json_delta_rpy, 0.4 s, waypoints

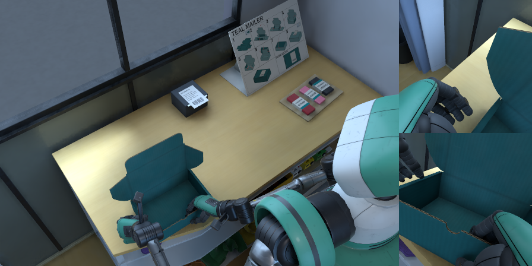R 340 304 27, 7 46 -89, 94 27 21, 0, tips 15 42 123, 21 55 125, 4 53 125, -12 50 120, -27 51 108. L 392 471 89, 48 -44 -76, -38 -88 28, 30, tips 15 -24 124, 22 -69 125, 4 -70 125, -13 -71 122, -28 -72 110. Base. Camera -179 516 1205, 56 -26 -78, -43 -90 0

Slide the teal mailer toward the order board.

{"right": {"position": {"x": -0.3, "y": 0.3, "z": -3.2}, "rotation": {"roll": -0.1, "pitch": 0.1, "yaw": 0.1}, "thumb": {"thumb_x": -2.0, "thumb_y": 20.0, "thumb_z": -9.0}, "index": {"index_x": -1.4, "index_y": -19.8, "index_z": -9.9}, "middle": {"middle_x": 0.4, "middle_y": -5.2, "middle_z": -2.3}, "ring": {"ring_x": 1.0, "ring_y": -6.0, "ring_z": -3.0}, "little": {"little_x": 0.0, "little_y": -0.1, "little_z": 0.0}}, "left": {"position": {"x": 2.4, "y": 15.4, "z": 17.4}, "rotation": {"roll": -15.9, "pitch": 4.7, "yaw": 3.2}, "grip": 0.35, "thumb": {"thumb_x": 0.0, "thumb_y": 2.0, "thumb_z": 0.0}, "index": {"index_x": -1.0, "index_y": -1.5, "index_z": 0.0}, "middle": {"middle_x": 0.0, "middle_y": -1.2, "middle_z": 0.0}, "ring": {"ring_x": 0.0, "ring_y": -0.1, "ring_z": 0.0}, "little": {"little_x": 0.0, "little_y": -0.8, "little_z": 0.0}}, "base": {"forward": 0.0, "left": -0.1, "turn_left": 0.0}}
